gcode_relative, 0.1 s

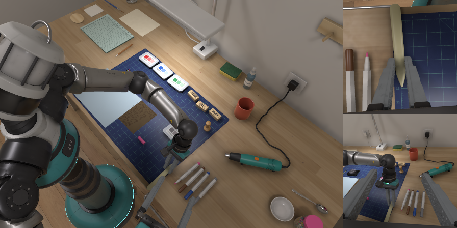R 409 -136 351, 36 87 -34, 85 -45 -26, 80. L 377 35 18, -28 -31 -91, -74 67 0, 17. Camera 406 -288 975, -3 52 -86, 100 5 0

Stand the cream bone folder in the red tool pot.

T2 G91 G1 X0.7 Y0.0 Z8.5 A0.0 B0.0 C0.0 S0.3
